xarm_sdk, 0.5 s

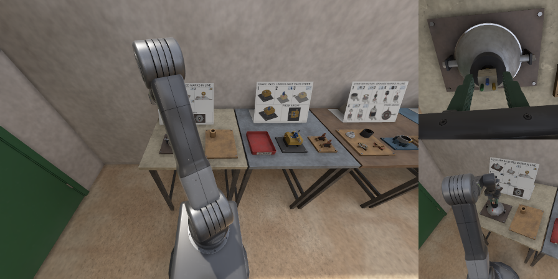R 566 188 982, 0 0 -100, 0 -100 0, 41. Camera -87 0 1537, 71 -1 -71, -1 -100 0
arm.set_servo_cartesian([566.2, 188.3, 982.2, -179.8, 0.0, 0.2])
arm.set_gripper_position(313)

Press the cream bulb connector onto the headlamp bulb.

arm.set_servo_cartesian([561.4, 187.1, 1031.3, -179.9, 0.0, 0.2])
arm.set_gripper_position(537)
